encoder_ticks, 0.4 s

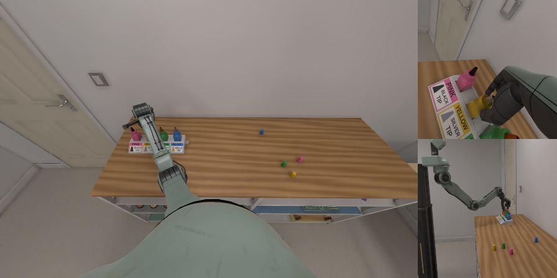R joints -35 42 77 1 -81 -2, 674 442 116, 0 0 -100, 80 60 0, 22, tips 14 27 148, 20 84 149, 8 52 77, -13 49 70. Torso joints 663. Base. Head 5 50. Camera 106 6 758, 64 5 -77, 8 -100 0
1652,2520,2918,2062,1128,2030,22,14,27,148,20,84,149,8,52,77,-13,49,70,663,0,0,2048,2100,2621

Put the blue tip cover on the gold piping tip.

1653,2531,2933,2062,1103,2030,29,19,23,148,20,91,149,8,53,89,-13,49,78,663,0,0,2048,2102,2621
